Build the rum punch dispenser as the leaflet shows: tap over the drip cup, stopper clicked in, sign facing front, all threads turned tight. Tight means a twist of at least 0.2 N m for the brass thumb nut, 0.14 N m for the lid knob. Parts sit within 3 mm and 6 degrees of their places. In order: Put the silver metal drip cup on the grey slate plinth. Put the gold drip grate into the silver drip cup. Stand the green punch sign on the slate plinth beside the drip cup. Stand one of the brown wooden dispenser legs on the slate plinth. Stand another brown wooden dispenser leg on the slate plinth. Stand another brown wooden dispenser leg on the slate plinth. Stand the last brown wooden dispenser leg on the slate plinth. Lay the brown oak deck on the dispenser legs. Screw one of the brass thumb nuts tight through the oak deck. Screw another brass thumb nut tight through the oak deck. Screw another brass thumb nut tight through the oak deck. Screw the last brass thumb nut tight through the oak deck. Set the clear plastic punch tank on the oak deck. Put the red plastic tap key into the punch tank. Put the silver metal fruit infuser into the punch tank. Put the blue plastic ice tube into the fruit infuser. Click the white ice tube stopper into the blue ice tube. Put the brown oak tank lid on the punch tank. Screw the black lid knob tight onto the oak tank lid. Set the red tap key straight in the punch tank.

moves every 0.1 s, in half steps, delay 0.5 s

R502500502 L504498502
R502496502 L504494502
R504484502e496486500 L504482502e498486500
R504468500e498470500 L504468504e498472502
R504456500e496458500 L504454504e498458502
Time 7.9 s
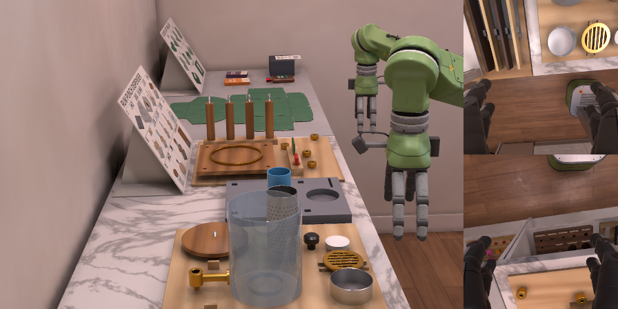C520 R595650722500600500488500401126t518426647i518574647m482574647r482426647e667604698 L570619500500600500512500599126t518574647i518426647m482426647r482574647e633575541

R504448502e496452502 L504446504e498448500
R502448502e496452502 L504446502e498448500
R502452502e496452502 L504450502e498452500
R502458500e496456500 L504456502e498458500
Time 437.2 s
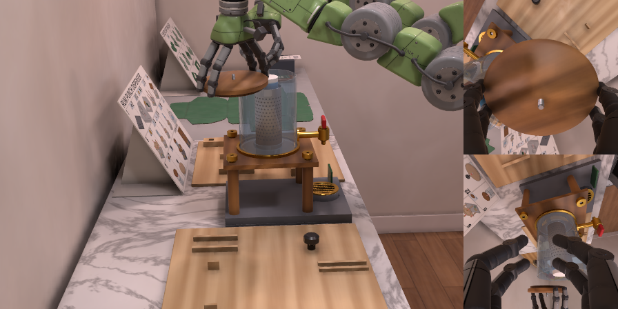C520 R514587666486582445597499474031t519476646i518523646m482524646r482476647e587551658 L500579596496599513423505436126t519577645i518423645m482425646r482576645e566548554

L533512547500508504500
L529508536500506504500
L521504522501506502500
L513500512
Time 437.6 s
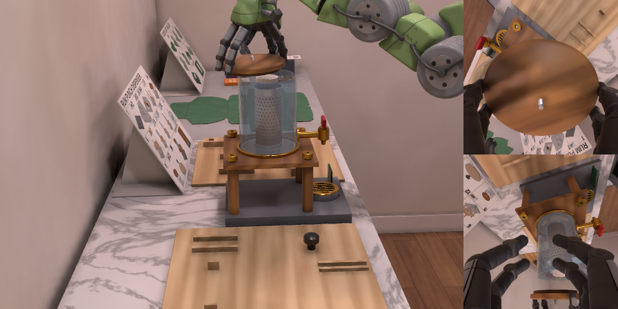C520 R514587666485582445597499474031t519476646i518523646m482524646r482476647e587551658 L511577615496599510417502444126t519577645i518423645m482425646r482576645e571545565

L508498503
hold
hold
hold
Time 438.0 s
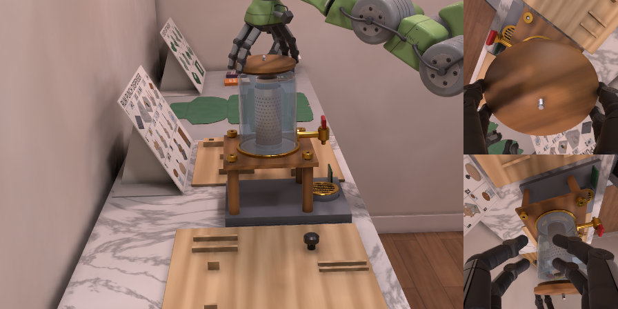C520 R514587666485582445597499474031t519476646i518523646m482524646r482476647e587551658 L517579624494599510414500449126t519577645i518423645m482425646r482576645e574547570

hold
L504498494
hold
Li501550507m501547506r501446506
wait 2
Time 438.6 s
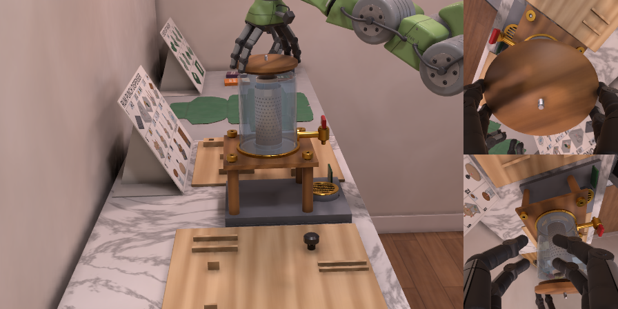C520 R514587666485582445597499474031t519476646i518523646m482524646r482476647e587551658 L517579625494599510414500449126t519577645i518423645m482425646r482576645e574547570

L503504497
L503510497
L504514499
L504516499499500503500
L505516496
L505514496500500500500
L503510497
L502508495
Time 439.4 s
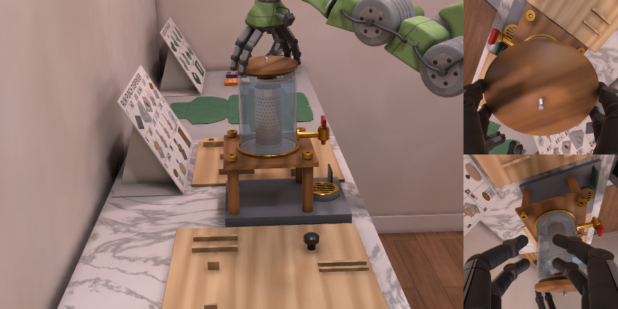C520 R514587666485582445597499474031t519476646i518523646m482524646r482476647e587551658 L517581625494599510414500449126t519577645i518423645m482425646r482576645e574549570

hold
hold
hold
L503500497t500484505i500525507m500523506r500473507
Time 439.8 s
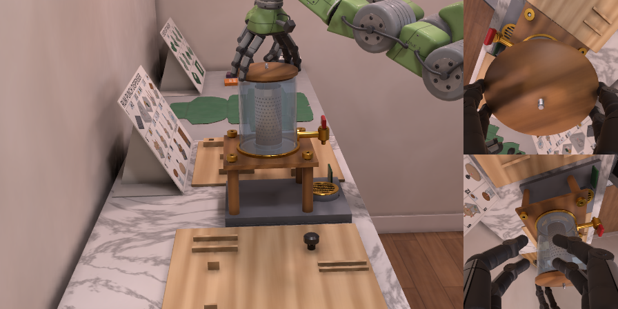C520 R514587666485582445597499474031t519476646i518523646m482524646r482476647e587551658 L517585625494599510414499449126t519577645i518423645m482425646r482576645e574552570

Lt500499500i500500501m500500501r500500501
L505500496t500501500i500499500m500499500r500501500
Lt500502500i500499499m500499500r500501499
Lt500502499i500500499m500500499r500501498
Lt500502499i500499499m500499499r500502498
L503494497t500508494i500492494m500492494r500509494
L503488497i500490493m500490493r500511493
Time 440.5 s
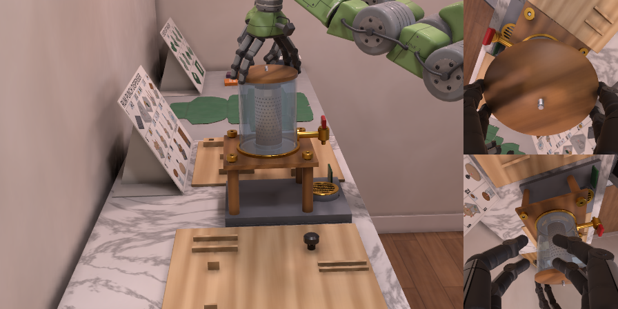C520 R514587666485582445597499474031t519476646i518523646m482524646r482476647e587551658 L517586625494599510414500449126t519578644i518420644m482422645r482579645e574553570

L503478497t500505496i500493495m500493495r500507495
L503470497t500500499i500499499m500497498r500501499
L505466496t500499501i500502502r500498502
L505472496r500498502
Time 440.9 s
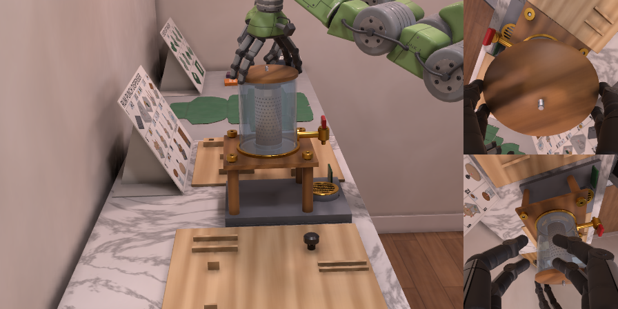C520 R514587666485582445597499474031t519476646i518523646m482524646r482476647e587551658 L517586625494599510414499449126t519581643i518419643m482421644r482580643e574553570

L503480497
L502488495
hold
hold
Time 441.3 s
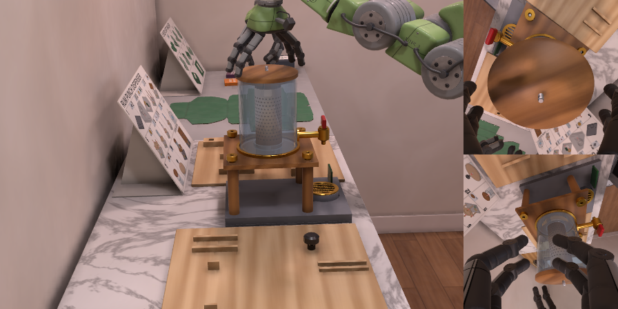C520 R514587666485582445597499474031t519476646i518523646m482524646r482476647e587551658 L517581625494599509414499449126t519587638i518413638m482413639r482588638e574548571

hold
R505498496t500494500i500506500m500506500r500494500 L500496489500492500500t500494504i500507504m500505503r500493504
R505500496t500488500i500512500m500512500r500488500 L495492483499482498500t500488507i500513507m500511507r500488507
L486490471500464496500t500488507i500513507m500511507r500487507
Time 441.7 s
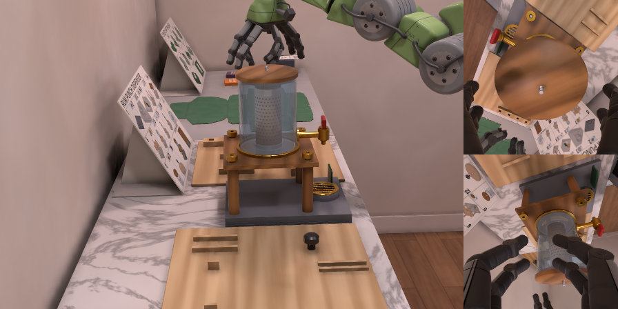C520 R514587666485582445597499474031t519476646i518523646m482524646r482476647e587551658 L517578625494599510414499449126t519586639i518414639m482413639r482586639e574546571

L479486457502446493500t500490504i500512504m500511505r500489504e483482485
L470486441502426493500t500493501i500510502m500512503r500489502e479490478
L468490429502412493500t500494500i500512500m500511501r500488500e478494472
L469500422503402492500i500512500m500512500r500488500e482502464
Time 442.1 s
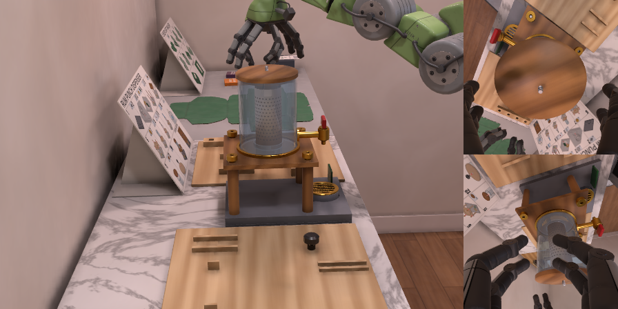C520 R514587666486582445597499474041t519471646i518528646m482529647r482471647e587552658 L516577624494599509417500444126t519581643i518419643m482417641r482581642e574544570

L475508420504396494500t500496500i500511500m500512500r500489500
L481522419504394494500t500491500i500511500m500512500r500488500
L488530419505396496500t500490500i500512500m500512500r500488500
L494542419503396497500t500490500i500511500m500512500r500488500
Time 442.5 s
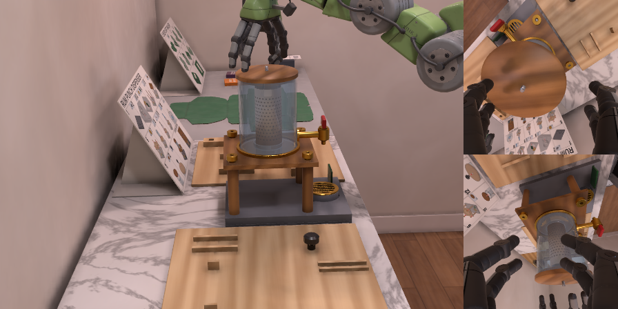C520 R514587666485582445596499474054t519465646i518535646m482535646r482465647e587552658 L511575615494600507449503414122t519570647i518432647m482430647r482568647e571542565

L498552419501396497500t500492500i500511500m500512500r500488500
L505566419501396497500t500492500i500512500m500512500r500488500
L509574419501396497500t500491500i500512500m500512500r500488500
L514582421501396497500t500490500i500510500m500511500r500495500
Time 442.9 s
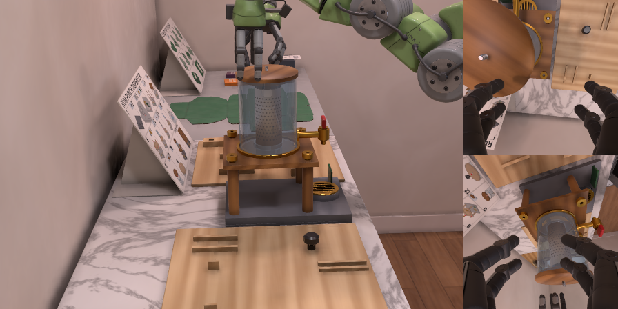C520 R514587665486582445597499474055t519464646i518535646m482535646r482465646e587552658 L505578598494600506523507403099t519562647i518446647m482445647r482553647e571544555

L520586424501398497500t500490500i500505500m500505500r500495500
L523590427501404497500t500490500i500503500m500504500r500496500
L526592430500408496500t500489500i500502500
L528596433502412495500t500494499i500512498m500512498r500489498
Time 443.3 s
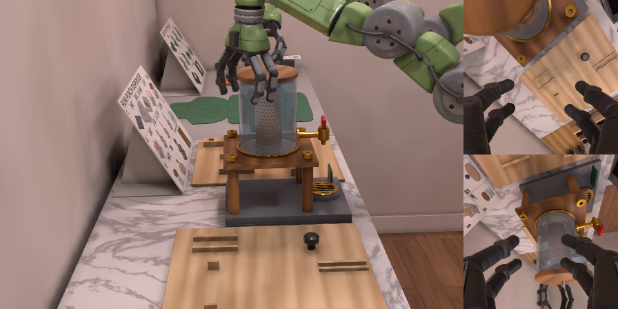C520 R514587666486582445597499474055t519464646i518535646m482535646r482465646e587552658 L505593579492600502589508456071t519549647i518462647m482461647r482538647e576554545

L528596435503414497500t500499500i500501500m500501500r500499500
L527594438503418497500t500497500i500502500m500502500r500498500
L527590442503424497500t500498500i500495501m500496501r500504501
L527582449504432499500i500497500m500497500
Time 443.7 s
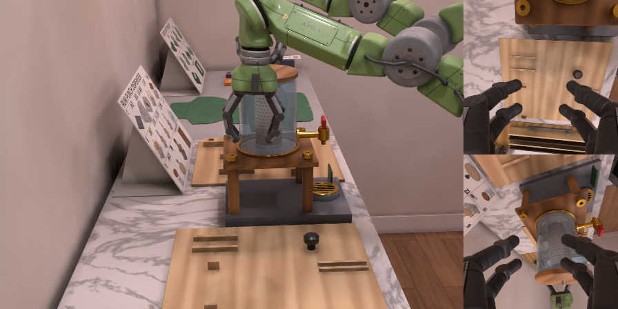C520 R514587665486582445597499474055t519464646i518535646m482535646r482465646e587552658 L509612563495600498596506527053t519537647i518467647m482467647r482532647e584564537

L524570458502442499500t500499500
L519556467502456499500
L516544474502466499500
L510530481502478499500
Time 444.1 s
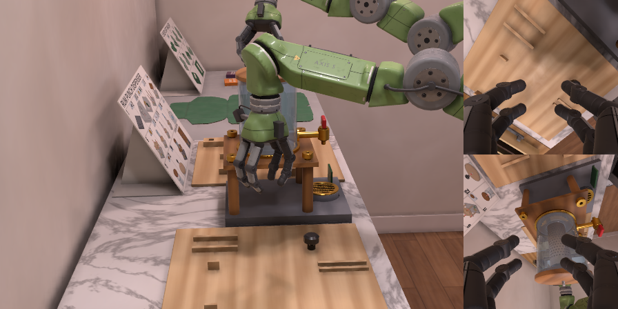C520 R514587665485582445597499474055t519464646i518535646m482535646r482465646e587552658 L514633550499600498563502578045t519532647i518471647m482471646r482529646e590573531

L506516489500486500500
L504506494
L503500497
hold
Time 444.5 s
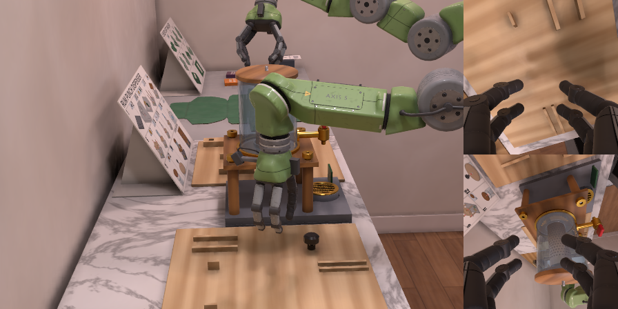C520 R514587665485582445597500474055t519464646i518535646m482535646r482465646e587552658 L518645544500600500535500594047t519531647i518469647m482468646r482531647e594579528

hold
hold
hold
L501500502
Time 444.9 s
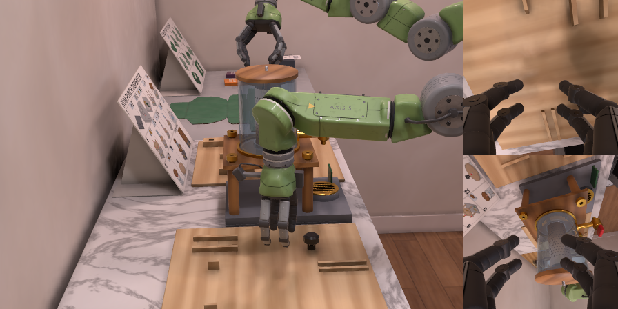C520 R514587665485582445597499474055t519464646i518535646m482535646r482465646e587552658 L519648542500600500526500597047t519531647i518469647m482468646r482531647e595580527

hold
L502498499
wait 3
B495492500
B487479500
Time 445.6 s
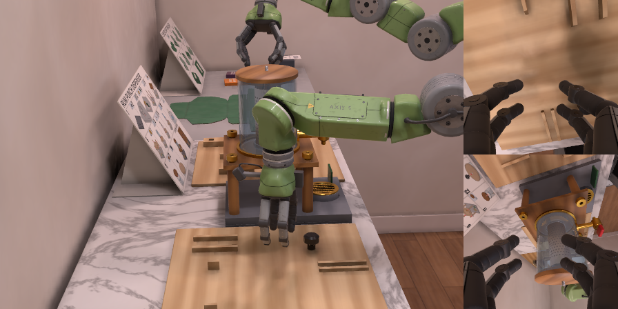C520 R514587665485582445597499474055t519464646i518535646m482535646r482465646e587552658 L519648542500600500526500597047t519531647i518469647m482468646r482531647e595580527

B479466501
B474459500
B474458499
B478464499
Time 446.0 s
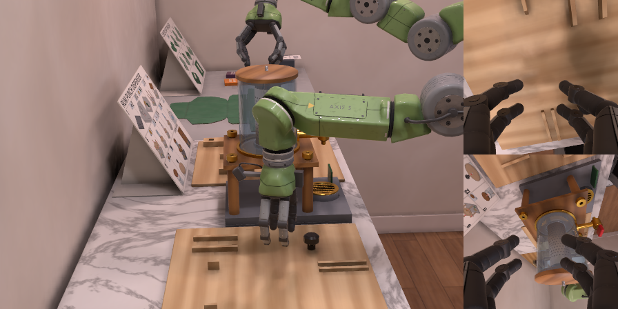C520 R515587666486583445596499474055t519464646i518535646m482535646r482465646e587552659 L519649543500600500526500597047t519531647i518469647m482468646r482531647e596580528

B485476500
B494490501
L486510480504500499500
hold
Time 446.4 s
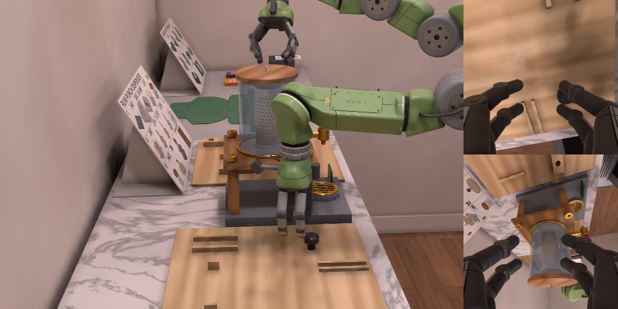C520 R528587681485582445597500474055t519464646i518535646m482535646r482465646e601552673 L533648557500600500526500597047t519531647i518469647m482468646r482531647e609580542

hold
hold
hold
hold
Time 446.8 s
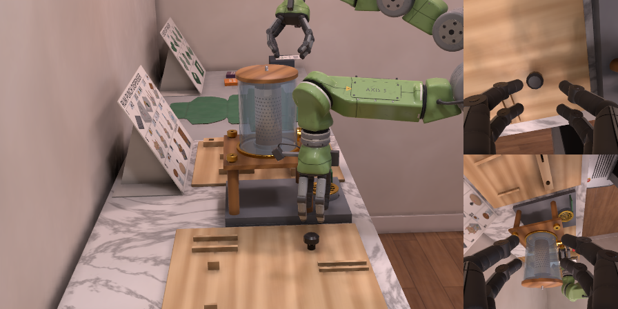C520 R533587686485582445597500474055t519464646i518535646m482535646r482465646e604552678 L538648563500600500526500597047t519531647i518469647m482468646r482531647e613580548

hold
hold
hold
R497496482500502500500 L498502490
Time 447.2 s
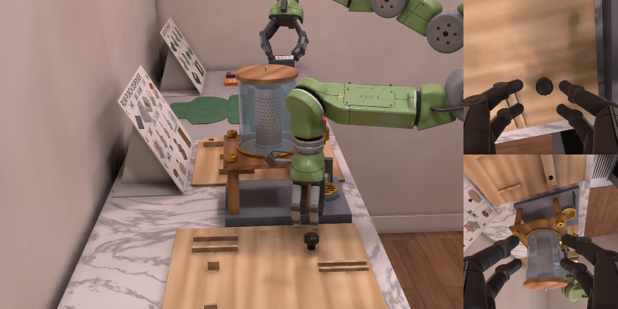C520 R533587685485582445597500474055t519464646i518535646m482535646r482465646e605552678 L537648562500600500526500597047t519531647i518469647m482468646r482531647e613580547

R504492477500506500500e501502497 L502500493e496508500
R507488458498512501500 L502498495500500500500
R506486438499520503500 L504498494
R501482414498526501500
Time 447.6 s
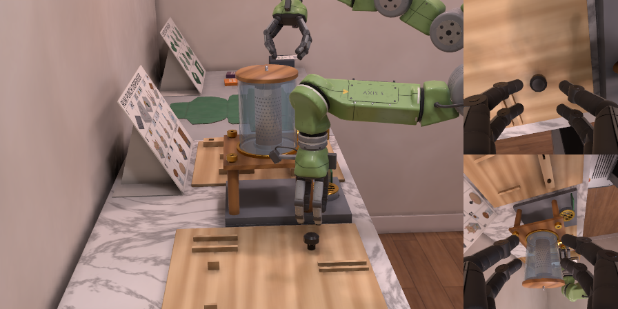C520 R532587686486582445597499474055t519464646i518535646m482535646r482465646e605552678 L537648563500600500526500597047t519531647i518469647m482468646r482531647e613580547

R497478394496530501500
R495476384496532501500
R495478384496532501500
R496480396496528501500
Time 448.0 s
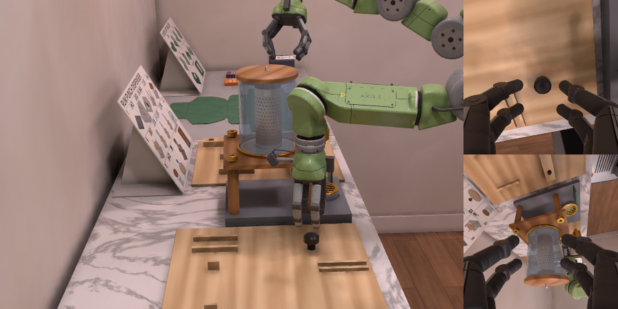C520 R532585677480582446594500465055t519464646i518535646m482535646r482465646e608555672 L536648561500600500526500597047t519531647i518469647m482468646r482531647e613581547

R499482415496524501500
R500486434498518501500
R501488448498514501500
R501492463498510501500
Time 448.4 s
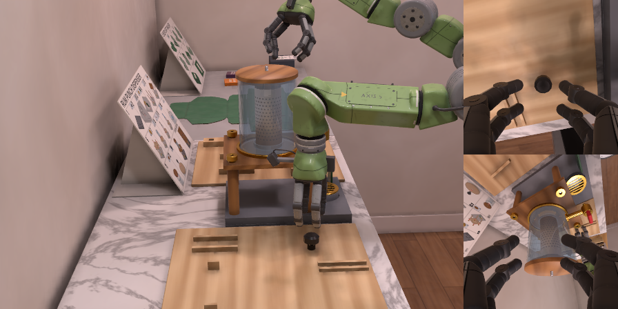C520 R530581654466580451583500444055t519464646i518535646m482535646r482465646e616564658 L536649561500600500526500597047t519531647i518469647m482468646r482531647e613581547

R500496478498506501500
R500498489
hold
hold
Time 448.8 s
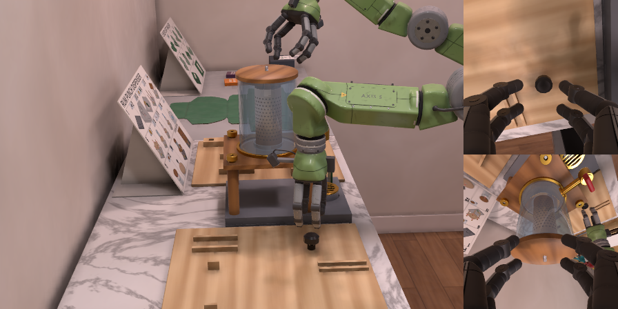C520 R529577639459580456573500432055t519464646i518535646m482535646r482465646e619568650 L537649561500600500526500597047t519531647i518469647m482468646r482531647e613581547

hold
hold
R504498500
R503500503 L503498501
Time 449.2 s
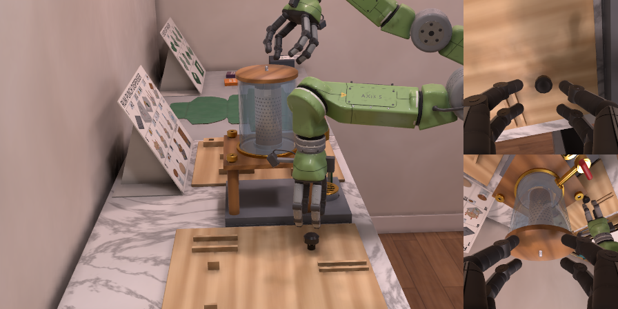C520 R529577636457579456571500430055t519464646i518535646m482535646r482465646e620569649 L536649561500600500526500597047t519531647i518469647m482468646r482531647e613581547

R504500505 L503498503
hold
hold
hold
L502508499
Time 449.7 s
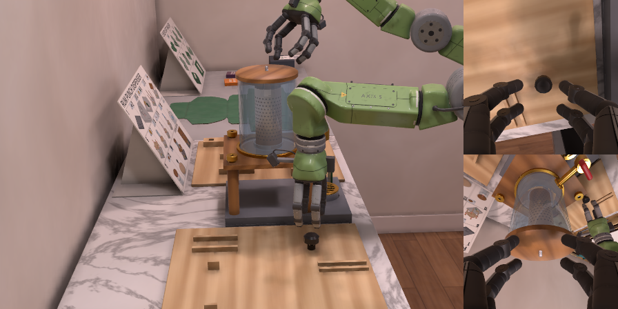C520 R529577636457579456571500430055t519464646i518535646m482535646r482465646e620569649 L536649561500600500526500597047t519531647i518469647m482468646r482531647e613581547

L504518500
L505532502
L508544503
L505544502500498500500
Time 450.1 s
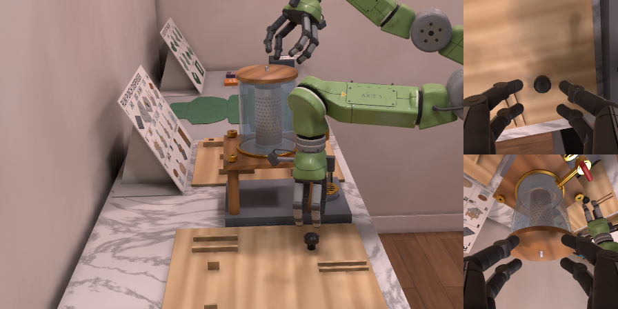C520 R529577637457579456571500430055t519464646i518535646m482535646r482465646e620569649 L537649561500600500526500597047t519531647i518469647m482468646r482531647e613581547

L504538500
L502526499
L502516499
hold
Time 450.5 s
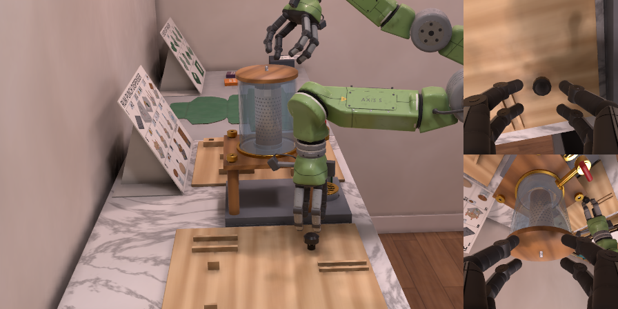C520 R529577636457579456571500430055t519464646i518535646m482535646r482465646e620569649 L537655562500600500526500597047t519531647i518469647m482468646r482531647e613584547

hold
hold
Lt500495500i500505500m500505500r500495500
hold
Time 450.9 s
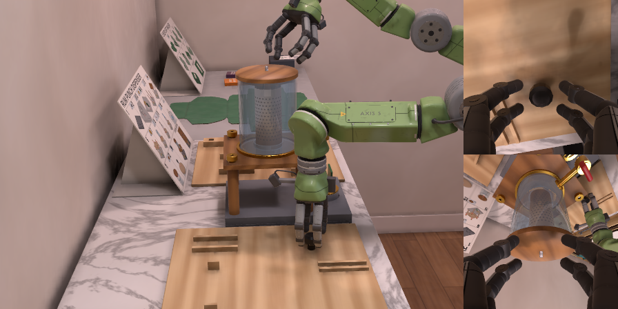C520 R529577637457579456571500430055t519464646i518535646m482535646r482465646e620569649 L537661562501600500525500597047t519531647i518469647m482468646r482531647e612586548

Lt500495500i500505500r500495500
Lt500495500i500505500m500504500r500495500
Lt500495500i500505500m500504500r500495500
Lt500495500i500505500m500504500r500495500
Lt500495500i500505500m500504500r500495500
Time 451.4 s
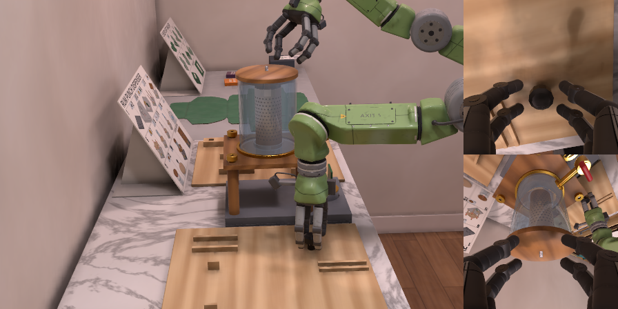C520 R529577637457579456571500430055t519464646i518535646m482535646r482465646e620569649 L537662562500600500525500597040t519528647i518472647m482471646r482528647e612587547

Lt500495500i500505500m500504500r500495500
Lt500495500i500505500m500504500r500495500
Lt500495500i500505500m500504500r500495500
Lt500495500i500505500m500504500r500495500
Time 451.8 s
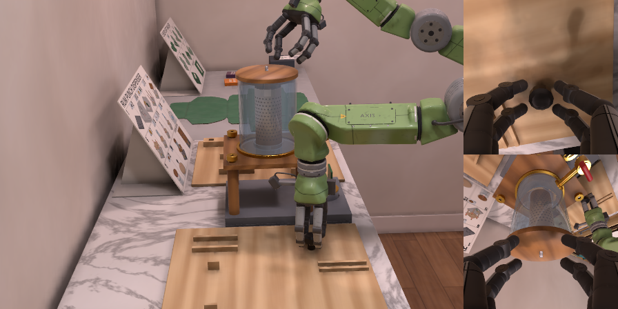C520 R529577637457579456571500430055t519464646i518535646m482535646r482465646e620569649 L537662562500600500525500597029t519522647i518477646m482476646r482522647e612587547

Lt500495500i500505500m500504500r500495500
Lt500495500i500505500m500504500r500495500
Lt500500499i500500499m500504500r500500499
Lt500497499i500505498m500504499r500495498
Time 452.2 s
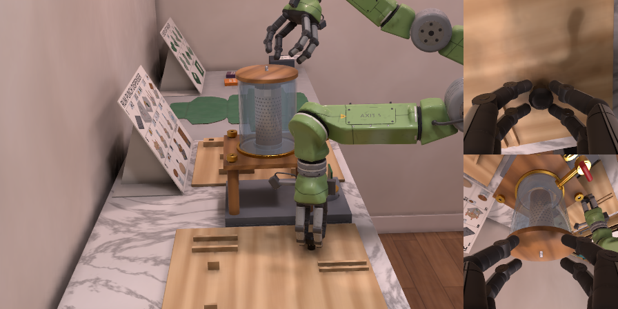C520 R529577637457579456571500430055t519464646i518535646m482535646r482465646e620569649 L537662562500600500525500597018t519517647i518482647m482480646r482517647e612587547

Lt500493497i500510496m500509497r500490496
Lt500491496i500512495m500511495r500487495
Lt500494497i500510496m500508496r500490496
L503496501i500509497m500508497
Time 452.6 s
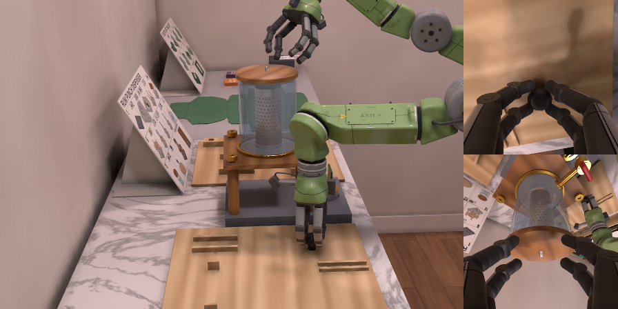C520 R529577637457579456571500430055t519464646i518535646m482535646r482465646e620569649 L537662562500600500525500597011t519512647i518485647m482483647r482514647e612586547

L503490501
Re498498501 L504482499e500506500
Re498496501 L504474499e502510499
L502468499
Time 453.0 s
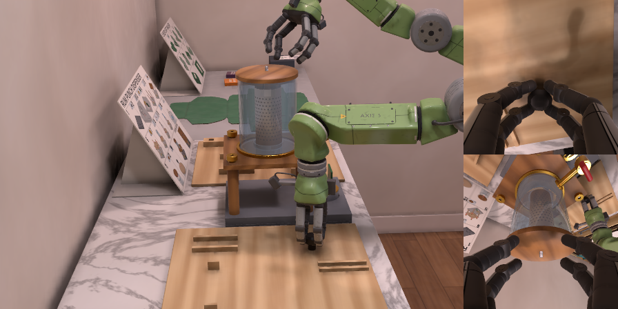C520 R529577637457579456571500430055t519464646i518535646m482535646r482465646e620569649 L537662562501600500525500597007t519510646i518487646m482485646r482512646e612587547

L500464500
L502468499
L502478499
L503488501
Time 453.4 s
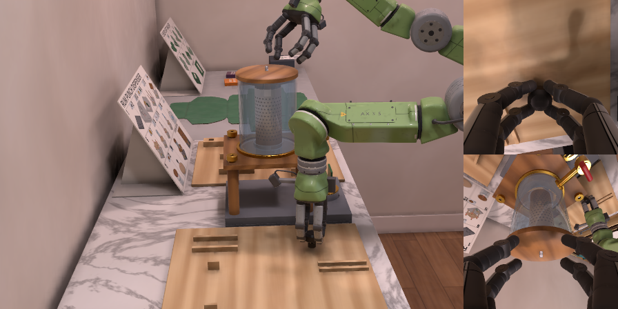C520 R529577637457579456571500430055t519464646i518535646m482535646r482465646e620568649 L538659562500600500525500597007t519510646i518487646m482484646r482512646e613587547

hold
L504498499
hold
hold
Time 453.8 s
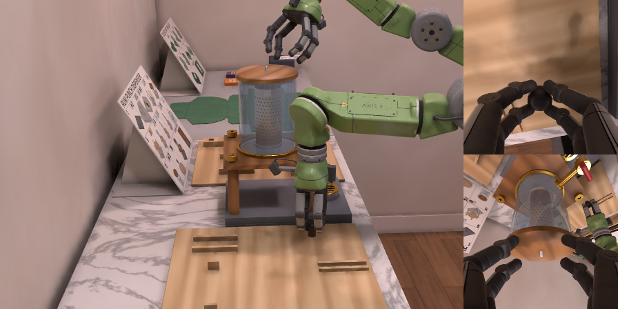C520 R529577637457579456571500430055t519464646i518535646m482535646r482465646e620568649 L537653562500600500525500597007t519510646i518487646m482484646r482512646e613585547

L499490503
L491480505e487500505
L483464511
L474450516499502498500
L465428525
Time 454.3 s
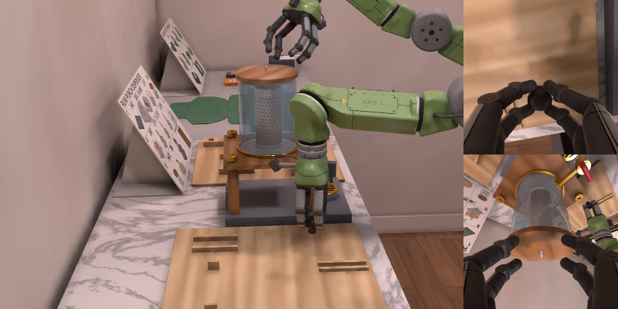C520 R529577637457579456571500430055t519464646i518535646m482535646r482465646e620568649 L538652562500600500525500597007t519510646i518487646m482484646r482512646e613585547

L458414529500502500500
L453404533500502500500
L453400538500502500500
L454400542500502500500
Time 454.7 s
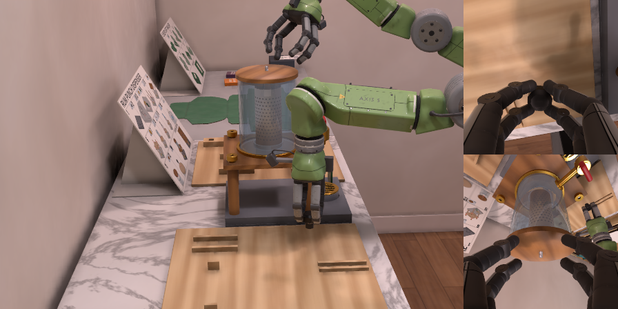C520 R529577636457579456571500430055t519464646i518535646m482535646r482465646e620568649 L534645564501600500526500597007t519510646i518487646m482484646r482512646e609582549

L457400543500502500500
L457398545500502500500
L461398548500502500500
L464398551501504502500
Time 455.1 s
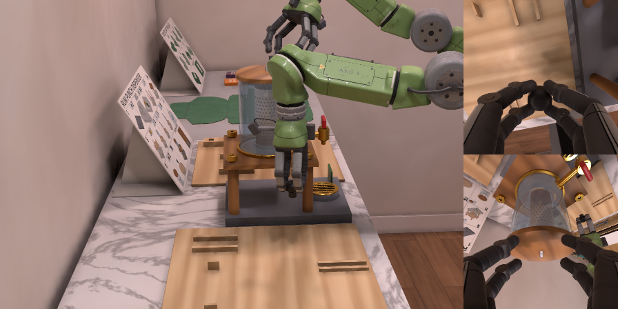C520 R529577637457579456571500430055t519464646i518535646m482535646r482465646e620569649 L525628570501600500527500596007t519510646i518487646m482484646r482512646e598570553

L468400555501504502500
L474400560e450438541
Re496500501 L480402564501504502500e457432543
L489412565
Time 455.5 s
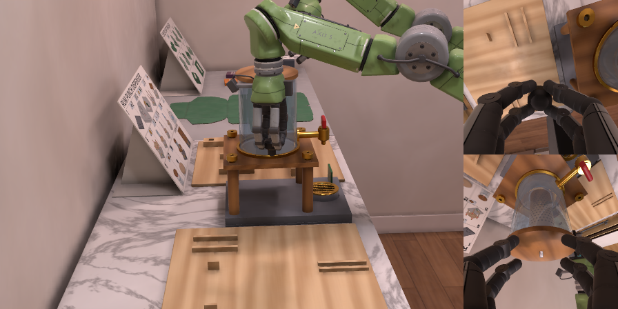C520 R529577637457579456571500430055t519464646i518535646m482535646r482465646e620569649 L515607580502600499528500596007t519510646i518487646m482484646r482512646e585557560

L500422566501504502500
L516436569501504502500t499494498i500511496m500510497r500489496
L532444576501504502500t499493497i500512495m500511496r500488495
L547466572501504502500t499494498i500510496m500509497r500489496e520478540
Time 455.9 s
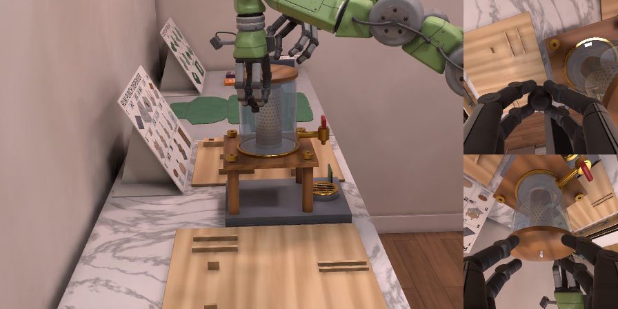C520 R529577637457579456571500430055t519464646i518535646m482535646r482465646e620569649 L508586593502600499530500595007t519510646i518487646m482484646r482512646e576542568

L558486561501504504500t500495498i500508497m500507497r500491497
R502502499 L558504544501504504500i500509497m500508497
R503506497 L550508530
R506518498 L538512515t499494497i500510496m500509496r500489495
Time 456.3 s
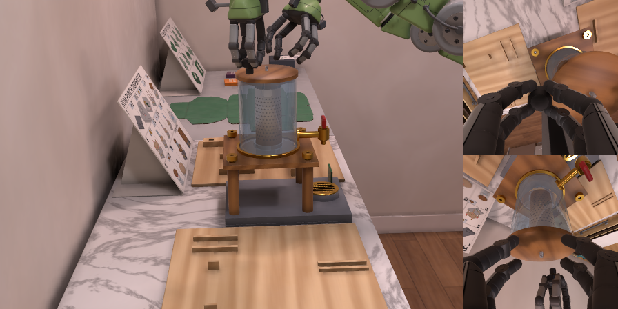C520 R529577637457579456571500430055t519464646i518535646m482535646r482465646e620569649 L509570610502600499534500594007t519510646i518487646m482485646r482512646e576526577

R506522500501502502500e500528500 L526508507t499493497i500511495m500510496r500487495e503514503
R504526500e498534501 L516504502502502499500t499495498i500508497m500507498r500491497e503510503
R504524499e496528501 Le494508502
R504520499e496518501 Lt500495498
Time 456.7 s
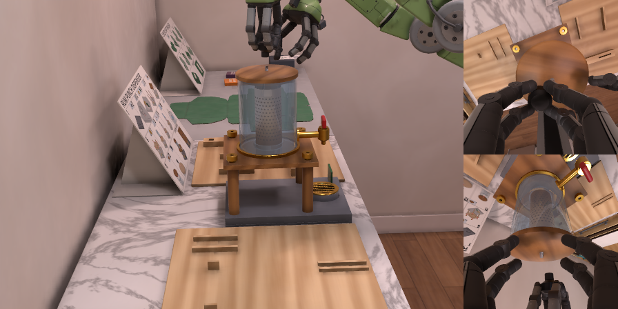C520 R529578637457579456571500430055t519464646i518535646m482535646r482465646e620570649 L519568621500600499536501593007t519511646i518487646m482485646r482513646e583529582

R502510499e493512503 Le496496500
R501506497e492510501
R501506497
hold
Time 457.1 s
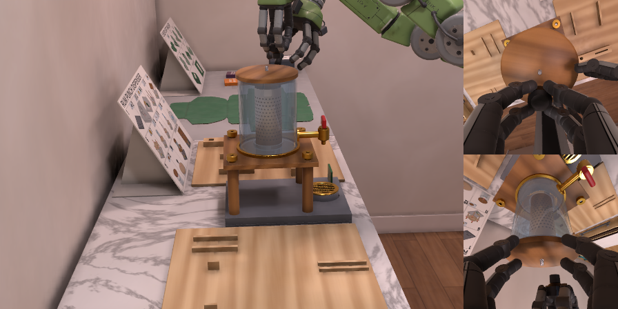C520 R530583637456579457571500429055t519464646i518535646m482535646r482465646e620576649 L523570623500600500537500593007t519510646i518487646m482485646r482512646e585532582

hold
hold
Rm500500501
hold
